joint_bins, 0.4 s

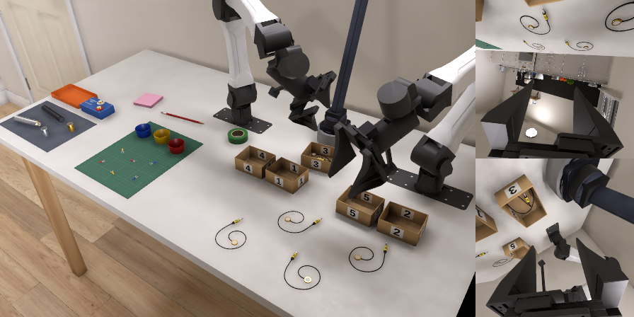R joints 62 -8 115 44 53 -13, 115 12 146, -36 63 -69, -91 -8 40, 75. L joints 21 -46 149 13 83 -4, 315 184 139, 78 -43 -45, 49 87 1, 75. Camera 1007 500 773, -60 -53 -60, -62 78 -7

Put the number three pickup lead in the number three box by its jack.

done
